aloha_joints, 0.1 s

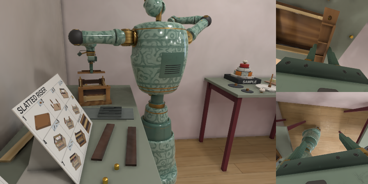R joints 166 63 -147 119 -96 106 -172, 361 -343 372, 0 -1 -100, -1 -100 1, 110. L joints 88 92 -95 126 112 -96 145, 319 419 173, 0 0 -100, 99 -15 -1, 34. Torso joints 379. Base. Camera -1150 740 485, 85 -43 -31, -44 -90 4
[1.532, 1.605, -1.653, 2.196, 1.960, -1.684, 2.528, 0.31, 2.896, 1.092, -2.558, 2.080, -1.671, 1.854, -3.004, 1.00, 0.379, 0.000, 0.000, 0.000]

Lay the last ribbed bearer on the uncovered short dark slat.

[1.528, 1.603, -1.656, 2.194, 1.952, -1.676, 2.525, 0.00, 2.896, 1.092, -2.558, 2.080, -1.671, 1.854, -3.005, 1.00, 0.379, 0.000, 0.000, 0.000]
